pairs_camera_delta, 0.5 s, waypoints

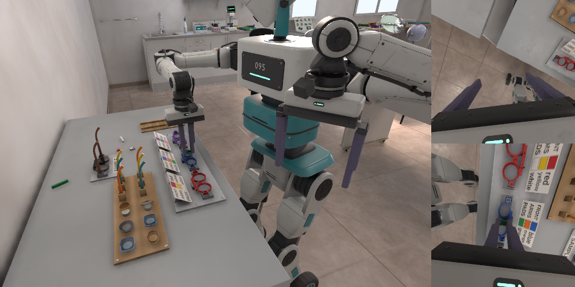R -102 25 961, 4 87 48, -94 20 -28, 19. L 200 54 542, 3 88 48, -81 -26 52, 128. Base. Camera 534, -3 -88 -48

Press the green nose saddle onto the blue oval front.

R: position x=+0 y=+11 z=+6 grip=-19 | L: position x=+0 y=+0 z=+0 | base forward=+0 left=+0 turn_left=+0.0
